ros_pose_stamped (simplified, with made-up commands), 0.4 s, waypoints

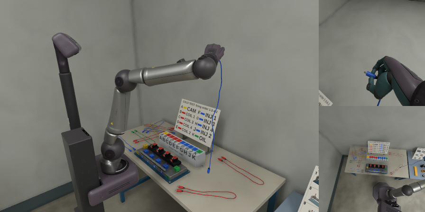R 481 -247 801, 75 46 -48, 44 19 88, 2, tips 18 34 106, 18 58 108, 6 45 63, -10 43 56, -22 42 51. Base. Camera -254 -831 903, 56 76 -32, 80 -60 -4
pose: {position: {x: 0.4805, y: -0.2473, z: 0.8015}, orientation: {x: 0.447, y: 0.735, z: 0.453, w: 0.235}}
gripper: {position: 0.0019}
thumb: {thumb_x: 0.0181, thumb_y: 0.0343, thumb_z: 0.1059}
index: {index_x: 0.0184, index_y: 0.0577, index_z: 0.1077}
middle: {middle_x: 0.0064, middle_y: 0.0447, middle_z: 0.0628}
ring: {ring_x: -0.0100, ring_y: 0.0431, ring_z: 0.0558}
little: {little_x: -0.0220, little_y: 0.0417, little_z: 0.0509}
base: {forward: 0.0000, left: 0.0000, turn_left: 0.000}

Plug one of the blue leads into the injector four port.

pose: {position: {x: 0.4805, y: -0.2467, z: 0.8526}, orientation: {x: 0.431, y: 0.728, z: 0.465, w: 0.263}}
gripper: {position: 0.0000}
thumb: {thumb_x: 0.0186, thumb_y: 0.0423, thumb_z: 0.1022}
index: {index_x: 0.0205, index_y: 0.0495, index_z: 0.1030}
ring: {ring_x: -0.0101, ring_y: 0.0434, ring_z: 0.0556}
little: {little_x: -0.0216, little_y: 0.0417, little_z: 0.0510}
base: {forward: 0.0001, left: 0.0006, turn_left: 0.000}
